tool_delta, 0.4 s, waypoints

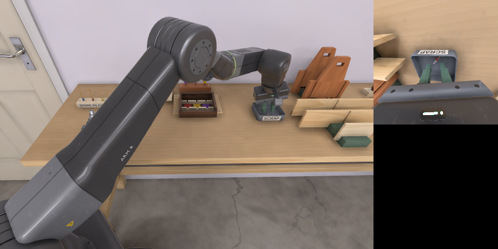R 329 470 623, 24 95 22, -97 24 1, 22. Base. Camera 1362, 1 67 75, 100 -1 0

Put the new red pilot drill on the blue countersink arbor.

R497497490500500499500 B500500500
